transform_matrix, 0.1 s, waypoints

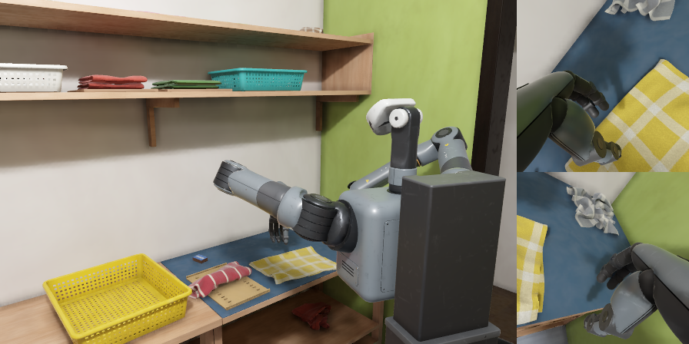R 506 -141 94, 6 -3 -100, 94 -33 7, 50, tips 17 14 124, 27 80 125, 6 80 124, -16 80 121. L 618 110 93, -24 -5 -97, -97 4 24, 50, tips 16 -13 124, 27 -80 125, 6 -80 125, -16 -80 121. Base. Camera -714 583 663, 94 -26 -20, -27 -96 -2
right matrix: 0.333 0.941 0.065 0.506 0.943 -0.332 -0.027 -0.141 -0.004 0.070 -0.998 0.094; gripper: 0.050; thumb: 0.017 0.014 0.124; index: 0.027 0.080 0.125; middle: 0.006 0.080 0.124; ring: -0.016 0.080 0.121
left matrix: -0.022 -0.971 -0.239 0.618 -0.998 0.035 -0.052 0.110 0.059 0.238 -0.970 0.093; gripper: 0.050; thumb: 0.016 -0.013 0.124; index: 0.027 -0.080 0.125; middle: 0.006 -0.080 0.125; ring: -0.016 -0.080 0.121
base: 0.000 0.000 0.000

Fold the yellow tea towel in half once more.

right matrix: 0.393 0.918 0.049 0.504 0.920 -0.392 -0.020 -0.132 0.001 0.053 -0.999 0.094; index: 0.026 0.079 0.125; middle: 0.006 0.080 0.125; ring: -0.015 0.080 0.121
left matrix: -0.217 -0.953 -0.213 0.633 -0.975 0.221 0.004 0.097 0.044 0.209 -0.977 0.094; gripper: 0.049; index: 0.026 -0.080 0.125; ring: -0.015 -0.080 0.121
base: 0.000 0.000 0.001
